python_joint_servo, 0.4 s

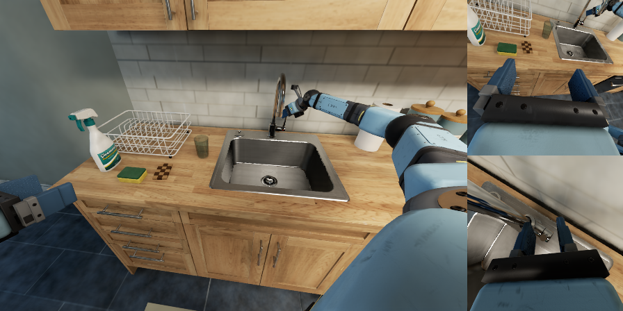R joints 63 73 -64 57 -81 40 -21, 679 -833 142, 74 -6 -67, -8 -100 0, 39. L joints 74 52 -77 128 43 -28 -134, 535 85 265, 53 -80 -26, -82 -57 9, 94. Torso joints 334. Camera 137 -54 510, 64 -50 -58, -61 -79 0
right.servo_j([1.104, 1.280, -1.113, 0.996, -1.413, 0.700, -0.366])
right.gripper.move(0.039)
left.servo_j([1.300, 0.902, -1.349, 2.228, 0.750, -0.486, -2.330])
left.gripper.move(0.094)
torso.move(0.334)

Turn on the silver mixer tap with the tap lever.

right.servo_j([1.103, 1.274, -1.113, 0.990, -1.414, 0.696, -0.367])
right.gripper.move(0.033)
